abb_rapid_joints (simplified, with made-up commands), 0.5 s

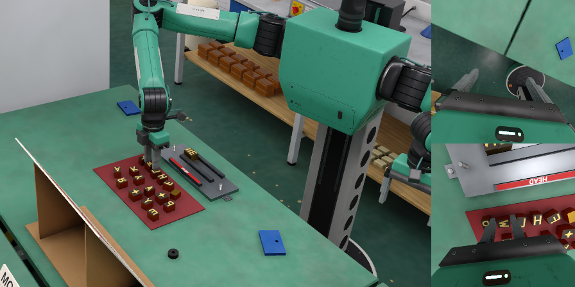R joints 100 57 -119 110 -92 69 -115, 531 -321 33, -1 0 -100, 23 97 0, 33. L joints 113 78 -100 116 -80 99 -141, 467 424 233, 0 0 -100, 0 -100 0, 110. Torso joints 587. Base. Camera 1672 721 1055, -70 -50 -52, -62 78 9
T_ROB_R: MoveAbsJ [100.2,57.5,-119.5,109.8,-91.5,68.6,-115.5], v10, fine, tool0;
T_ROB_R: g_MoveTo 33.3;
T_ROB_L: MoveAbsJ [112.9,77.8,-100.4,116.3,-80.3,98.6,-141.2], v10, fine, tool0;
T_ROB_L: g_MoveTo 110.0;
Set_torso [587.2];
Set_base [0.0,0.0,0.0];

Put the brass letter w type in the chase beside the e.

T_ROB_R: MoveAbsJ [99.5,57.3,-119.6,109.4,-92.1,67.9,-115.4], v20, fine, tool0;
Set_base [0.1,0.1,0.0];
